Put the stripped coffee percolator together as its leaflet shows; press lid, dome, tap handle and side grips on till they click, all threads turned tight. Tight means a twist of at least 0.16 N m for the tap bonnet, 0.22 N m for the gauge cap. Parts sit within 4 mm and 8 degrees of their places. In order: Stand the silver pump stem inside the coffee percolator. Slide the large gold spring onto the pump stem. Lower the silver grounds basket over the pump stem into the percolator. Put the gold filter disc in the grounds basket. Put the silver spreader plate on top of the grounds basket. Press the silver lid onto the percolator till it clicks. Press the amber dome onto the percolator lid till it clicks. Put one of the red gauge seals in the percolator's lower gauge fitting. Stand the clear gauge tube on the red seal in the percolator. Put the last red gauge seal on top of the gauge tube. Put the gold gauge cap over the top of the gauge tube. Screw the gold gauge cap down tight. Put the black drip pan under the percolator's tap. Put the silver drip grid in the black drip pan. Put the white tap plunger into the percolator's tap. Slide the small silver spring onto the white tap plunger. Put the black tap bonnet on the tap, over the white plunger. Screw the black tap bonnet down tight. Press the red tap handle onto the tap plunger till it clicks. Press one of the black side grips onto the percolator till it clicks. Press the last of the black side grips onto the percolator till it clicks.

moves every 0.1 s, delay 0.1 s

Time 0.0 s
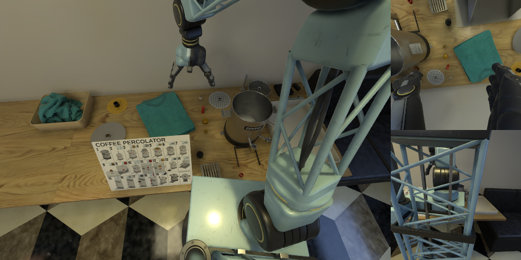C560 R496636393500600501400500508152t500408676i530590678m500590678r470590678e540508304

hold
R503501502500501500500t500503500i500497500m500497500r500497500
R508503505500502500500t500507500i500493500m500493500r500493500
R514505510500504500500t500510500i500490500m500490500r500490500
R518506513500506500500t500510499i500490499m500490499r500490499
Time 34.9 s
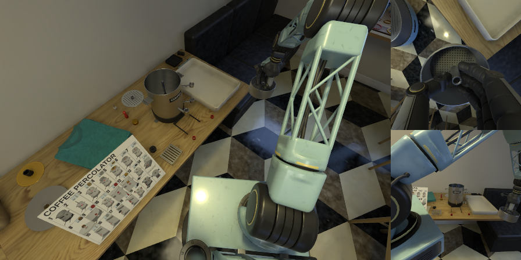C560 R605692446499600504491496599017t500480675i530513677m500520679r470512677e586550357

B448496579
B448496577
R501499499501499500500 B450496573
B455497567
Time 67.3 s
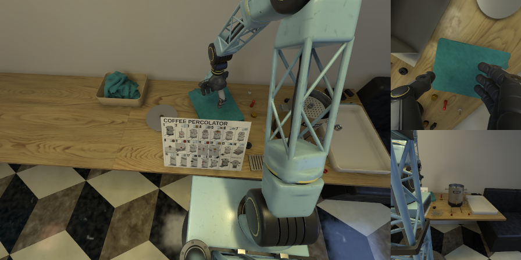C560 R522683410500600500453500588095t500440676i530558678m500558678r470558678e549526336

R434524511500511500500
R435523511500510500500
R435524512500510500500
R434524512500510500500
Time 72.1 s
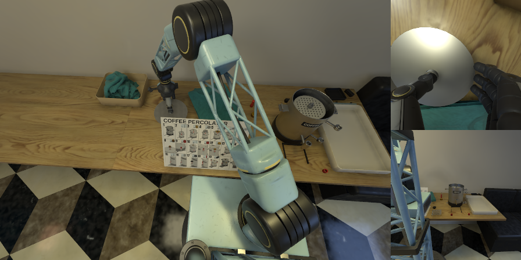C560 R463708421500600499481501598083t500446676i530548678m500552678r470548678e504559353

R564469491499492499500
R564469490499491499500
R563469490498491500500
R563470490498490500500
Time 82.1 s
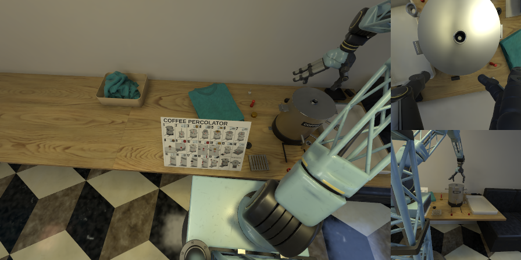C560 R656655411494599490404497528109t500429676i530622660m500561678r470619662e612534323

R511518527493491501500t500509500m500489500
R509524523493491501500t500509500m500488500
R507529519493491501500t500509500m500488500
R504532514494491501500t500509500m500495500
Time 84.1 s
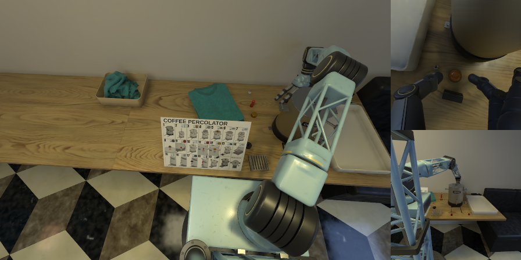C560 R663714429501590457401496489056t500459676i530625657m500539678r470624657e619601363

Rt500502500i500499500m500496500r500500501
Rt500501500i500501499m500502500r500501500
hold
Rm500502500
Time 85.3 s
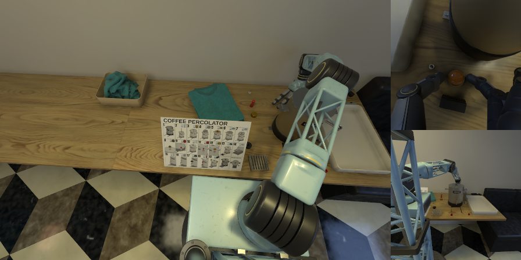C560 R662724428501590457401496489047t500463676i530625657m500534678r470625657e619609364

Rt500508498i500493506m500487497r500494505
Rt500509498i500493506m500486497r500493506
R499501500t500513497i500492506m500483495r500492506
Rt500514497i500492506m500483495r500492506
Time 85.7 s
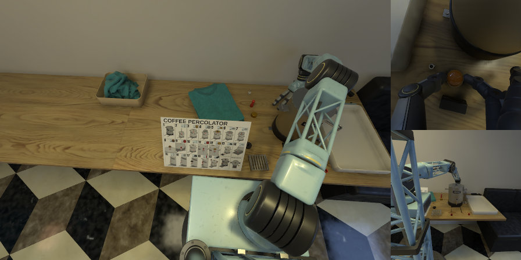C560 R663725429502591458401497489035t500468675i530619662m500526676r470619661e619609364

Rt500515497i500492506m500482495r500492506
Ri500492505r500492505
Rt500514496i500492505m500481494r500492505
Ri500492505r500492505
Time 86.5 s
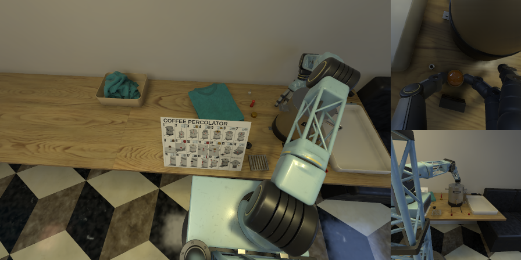C560 R662722428502591458401497489033t500469675i530600674m500526677r470600674e619607364

R501435500500509500500t500505499i500497501m500493498r500495502
R501429500500512500500t500506499i500497501m500492498
R501429500500515500500t500508498m500489497r500499500
R500430500499517501500t500510497m500487496
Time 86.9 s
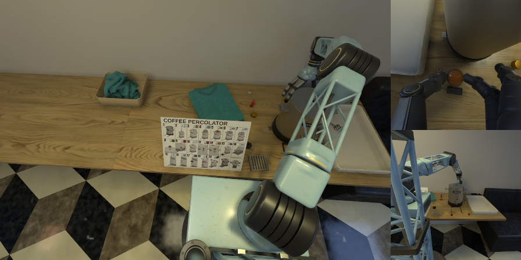C560 R663696429497591458400497502034t500469676i530595676m500526677r470594676e619592361

R501431499499518501500t500511496m500485495
R500432497499519500500t500513496m500483494
R499434492499520500500t500514496m500480493
R494443480499521501500e514461469
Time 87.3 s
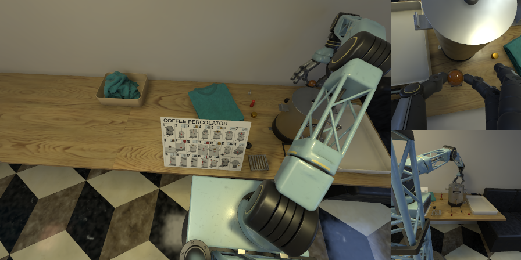C560 R663671428487591460403497524033t500469675i530594676m500526677r470594676e619581356

R490453467500521501500e517447457
R487468457500519501500e511443453
R483482455500516500500e502446457
R481493453499514501500e497451458
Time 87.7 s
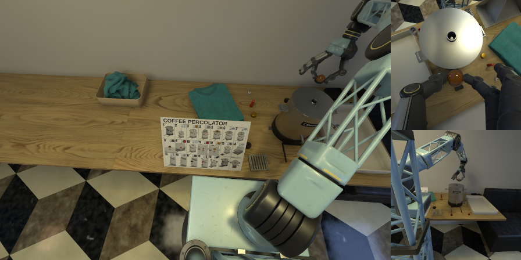C560 R658651415476591466415497553033t500470675i530594676m500526677r470594676e624561341

R481496447499512501500
R481499444500511501500
R483506454500509501500
R489511467500506501500
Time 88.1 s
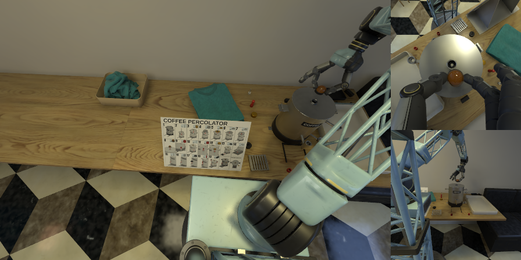C560 R650650394470591471425497566033t500470675i530594676m500526677r470594676e621541324

R495510484
hold
hold
Rt500509498m500487496
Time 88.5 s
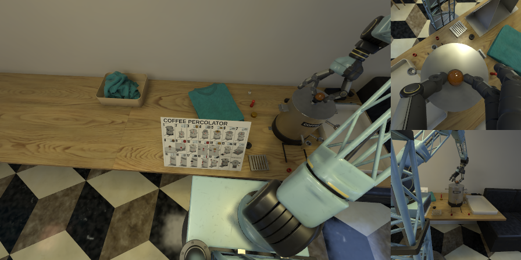C560 R648653388469591472427496569033t500470675i530594676m500526677r470594676e620536318

Rt500505499m500492498r500499501
hold
R499501500
R497503499500500499500m500492498r500501500
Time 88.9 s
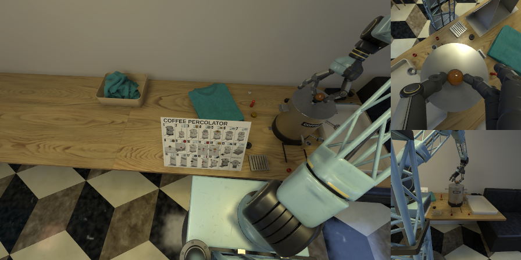C560 R648653388468591472427496569034t500469676i530594676m500526677r470594677e620536318

R497506499
R498508500
R500511500
R501512500
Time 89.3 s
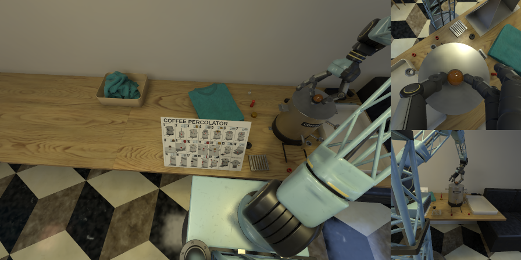C560 R647655388469591472427497569034t500469676i530594676m500526677r470595676e620536319

R500508500
hold
R500501500
hold
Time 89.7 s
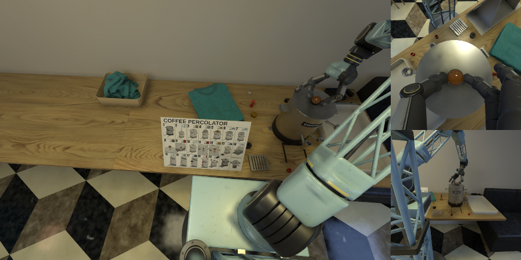C560 R647658388469591472427497569034t500469676i530594676m500526677r470595676e620538320

hold
R499504499t500511497i500504498m500484495r500503498
R499509498t500519494i500506497m500472489r500505497
R498513498t500529488i500505498m500459479r500503498
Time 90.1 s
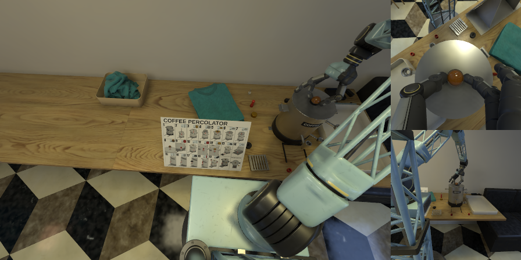C560 R647659388469591472427497569033t500469676i530596676m500526677r470596676e621538320

R498516498t500533486i500501500m500453475r500501500
Rt500536483i500497501m500449471r500497501
R498515498t500539481i500496502m500445466r500496502
hold
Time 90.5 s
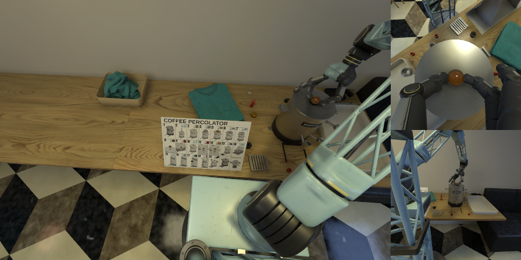C560 R647660388470591472427497569031t500471674i530597675m500526676r470600674e621538320

hold
R498510499
R499505500
R500501500
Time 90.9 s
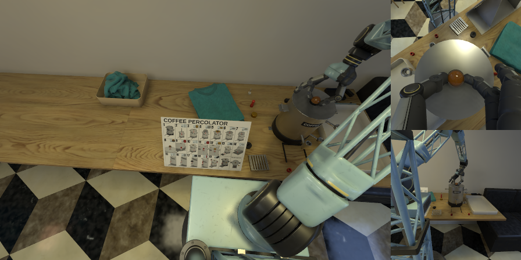C560 R647660388470591472427497569031t500472674i530595676m500526676r470599674e621538320

R500497500
R500496500
hold
hold
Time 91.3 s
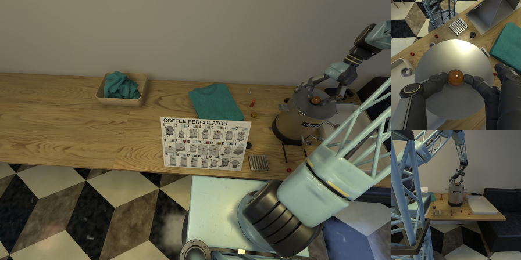C560 R647659387469591472427496569031t500471674i530595676m500526676r470599674e620538319

Rt500521493m500469487r500498501
Rt500501500m500499500r500501500
Rt500499500m500500501r500501500
Rm500500499r500499500
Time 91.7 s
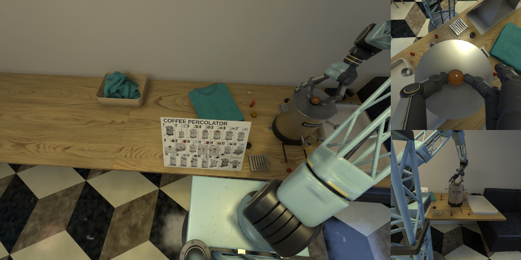C560 R647659387469591472427496569034t500470675i530595676m500527677r470599674e620538319

R500499500t500500499m500499499r500499500
Rt500500499m500500499
Rt500496500i500502499m500504500r500502499
Rt500492500i500515492m500508500r500513493
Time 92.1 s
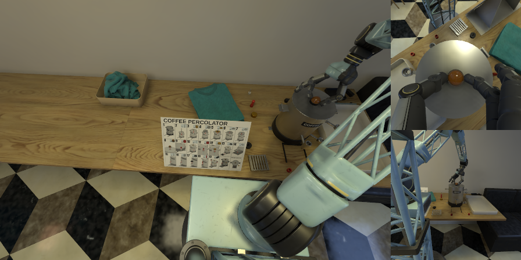C560 R647659387469591472427497569037t500469675i530595676m500529677r470598674e620537320

Rt500492501i500519489m500508501r500520488
Rt500495501i500519488m500505501r500519488
Ri500515489r500513490
Ri500511491r500507494
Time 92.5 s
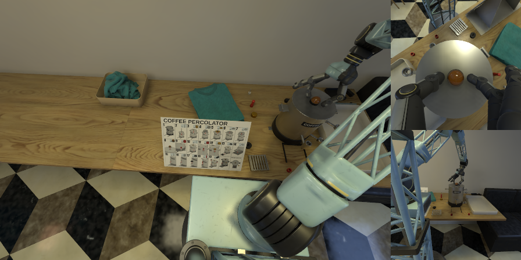C560 R647659387469591472427497569051t500462675i530615665m500536678r470619662e620537320

R500492500i500507494r500504496
R500479500r500503497
R491470501501503499500t500503500i500502498m500496500r500505495
R475471503504508496500t500505500m500495500
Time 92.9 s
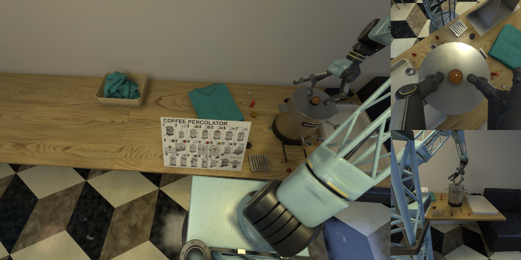C560 R647653387469591472427497569052t500461676i530623658m500537678r470619662e619536319

R459480505507512492500i500501499m500495500
R449489506509515489500t500504500m500495500
R450496506509515490500t500500501m500499500
R458499506507512493500t500508498i500497503m500487496r500504497
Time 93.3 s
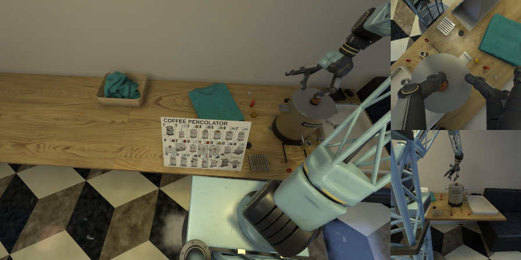C560 R631647390477596486440497580041t500466676i530624657m500531678r470619662e606523311

R473500504504507496500t500501500i500501500m500499500r500506495
R488500502t500504499i500500501m500496499r500505496
Rt500500501i500501499m500505502r500503497
R500500499500500500500m500503501
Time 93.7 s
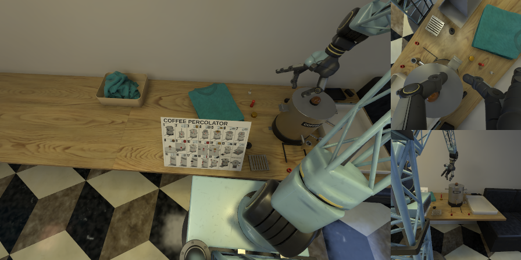C560 R621646392481598493448496585034t500469675i530625657m500526677r470624658e597517307

Ri500502498
R499500500
B498500498
B493500491
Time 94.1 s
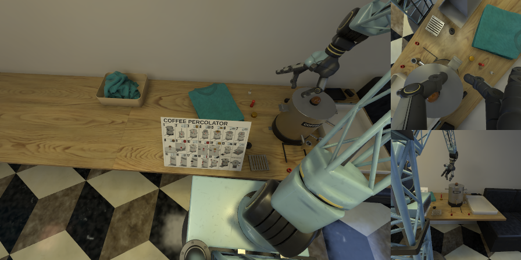C560 R621646391481598493448496585036t500469676i530623659m500529678r470625657e596516307

B486500480
R501499498 B478501468
B470501458
R502500498 B463502449
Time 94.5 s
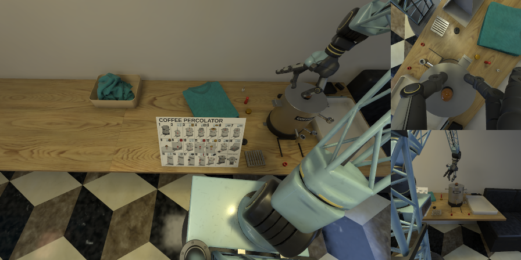C560 R621647391481598492448497585036t500469676i530623658m500529678r470625657e595517309

B457502442
B452503434
B448503429
R501499499 B445504424
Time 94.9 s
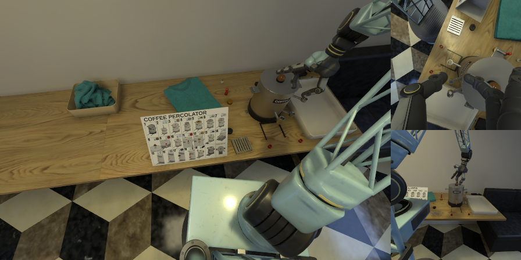C560 R622647391481598492448496585036t500469676i530623658m500529678r470625657e595517310

B442504422
B441504420
B442504421
B444504422
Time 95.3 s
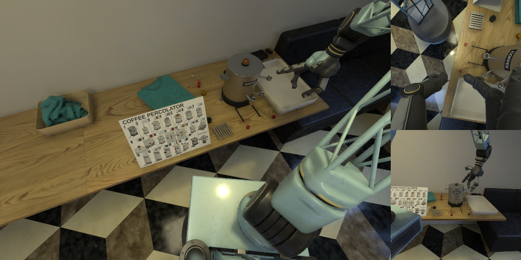C560 R622646391481598493448496585036t500469676i530623658m500529678r470625657e595517311

B446504426
B449504431
R499500500 B454503438
B459502447
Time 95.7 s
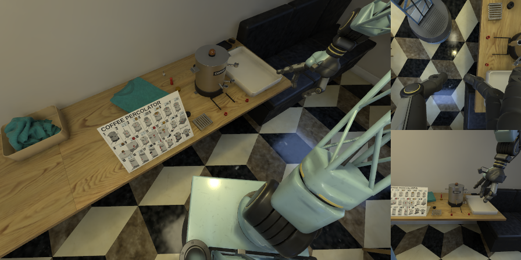C560 R622646391481598493448496585036t500469676i530623658m500529678r470625657e595517310

B466502455
R498500501 B473502463
B481501473
B488501486
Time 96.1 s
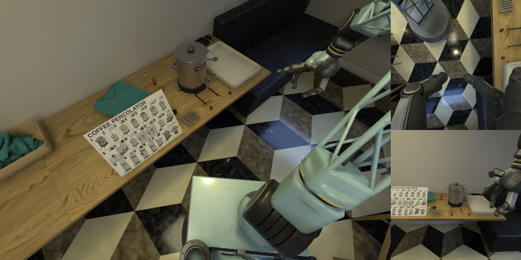C560 R622646391481598493448496585036t500469676i530623658m500529678r470625657e596517308

R498500502
hold
hold
hold
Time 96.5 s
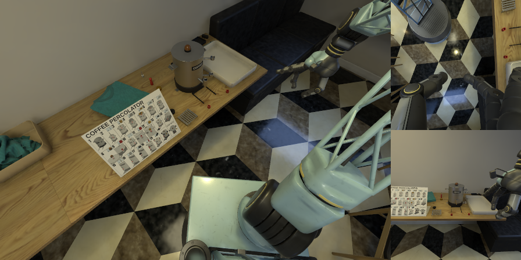C560 R621646392481598493448496585036t500469676i530623658m500529678r470625657e596517307

hold
hold
hold
hold
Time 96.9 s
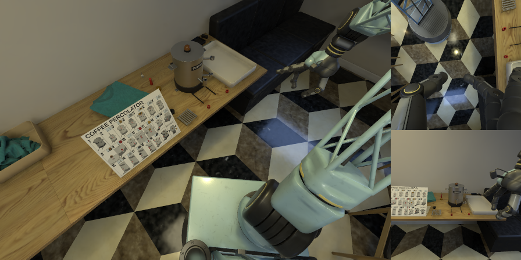C560 R621646392481598493448496585036t500469676i530623658m500529678r470625657e596517307

R488508505499502501500t500501500m500499500
R474518510499505503500
R458529516498508505500
R451534519497511506500
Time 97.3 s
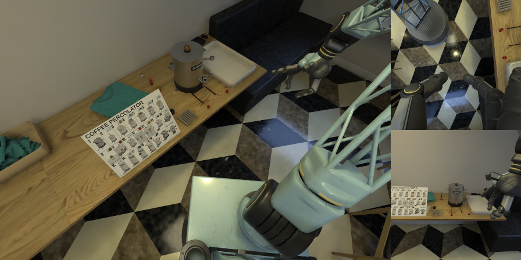C560 R616650394479597492450496587035t500469676i530623658m500528678r470625657e596518309

R447537521497514507500
R447538522497516509500
R448537520498517510500
R448536519498518511500
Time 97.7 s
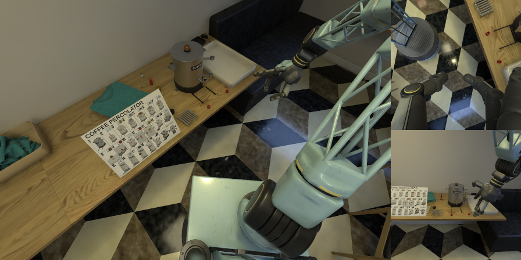C560 R593666403466594493470496595035t500470676i530623658m500528678r470625657e598524321

R448536519499519511500
R449536519500519511500
R449536519501519512500
R449536520502519512500
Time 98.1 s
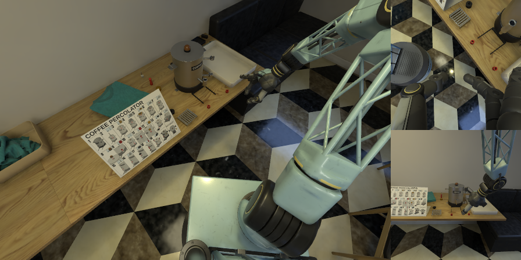C560 R571681411452588502496496600035t500470676i530623658m500528678r470625657e601533331

R449536520503519512500
R449536519503519511500
R451534517504517510500
R454533516504515509500
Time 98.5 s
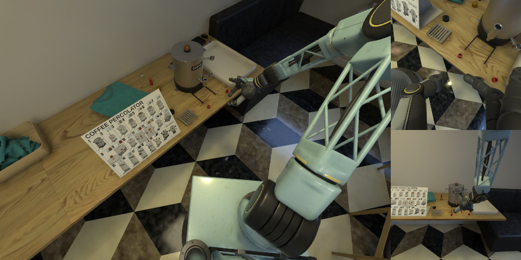C560 R553694418442580515519496598035t500470676i530623658m500528678r470625657e608546340

R458529516504513507500e531548516
R462526515503511506500e525546515
R464524514503509505500e524549514
R470526512503508504500e529556511
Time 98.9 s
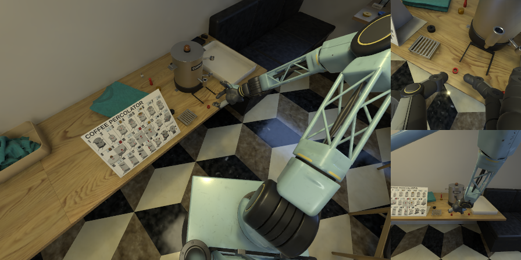C560 R533707425438573530538495592035t500470676i530623658m500528678r470625657e618564347

R478528509503506503500
R486523506502504502500
R494511503
hold
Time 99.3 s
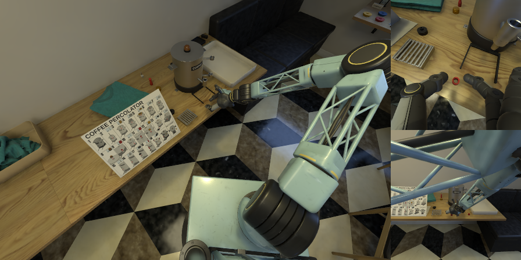C560 R524717429437570535545495589035t500470676i530623658m500528678r470625657e628585351

hold
hold
R500510501
R500520502t500502500i500501499m500499500
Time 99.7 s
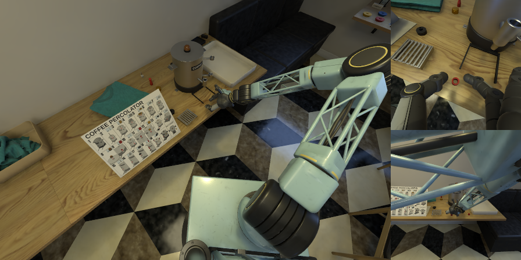C560 R524717429438569536545494589035t500470676i530623658m500528678r470625657e630587351

R501525502t500505500m500496500
R501520501t500505500
R500511500i500502498m500496500
R500504500t500503499i500501499m500496499r500498501
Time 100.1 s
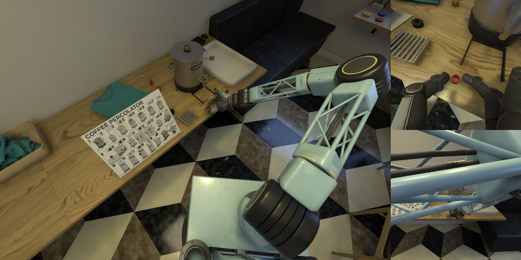C560 R524726429437569536545495589027t500474676i530622659m500525678r470625657e631596353

R501503501t500505499i500498501m500492498r500493506
Ri500494505r500493506
Rt500506499i500492506m500493498r500492506
Rt500507498i500494505m500494498r500492506
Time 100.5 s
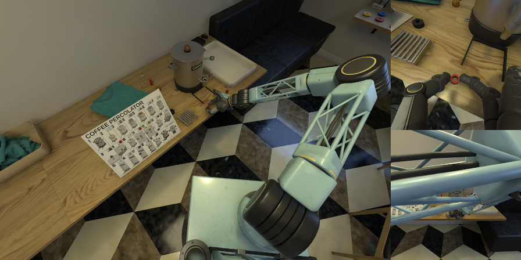C560 R524726429437569536545495589019t500476675i530616665m500518676r470619661e631597353

Ri500496503r500492506
Ri500498501r500492505
Ri500498501m500494499r500492505
Rt500505499r500492505
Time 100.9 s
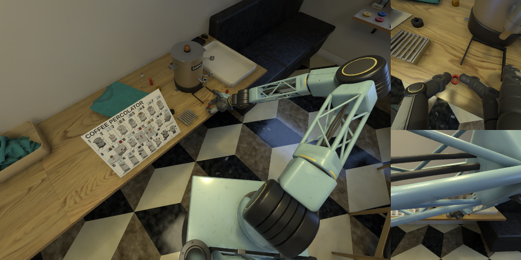C560 R524726430438569536545494589016t500478675i530609670m500518676r470615665e632597353

Ri500496502m500494498r500492505
Rt500505499i500495503m500494498r500492505
R500500500t500506499i500494503m500493498r500492505
R500487501i500495503r500492505
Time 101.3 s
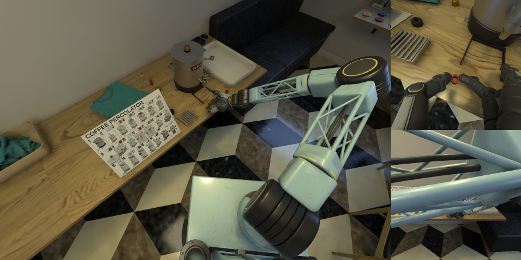C560 R524726430438569537545493589015t500479675i530605672m500517677r470612666e633598352

R501473505i500496502r500492505
R505466519500498500500t500504499i500496502m500494498r500492504
R509469533500497500500t500502500i500499500m500497499r500494504e455449513
R511471546499496500500t500501500i500502498r500498502e449457516
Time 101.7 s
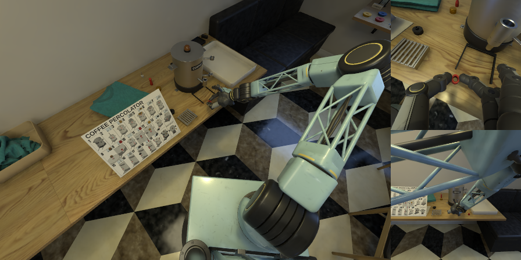C560 R525717433438569536545494589014t500480675i530600674m500517677r470604671e626586353

R514471554499495500500i500506496r500503499e446467518
R516471562500494500500i500507496r500505497
R516478566500494499500i500507496m500497499r500506497
R517486565500494499500
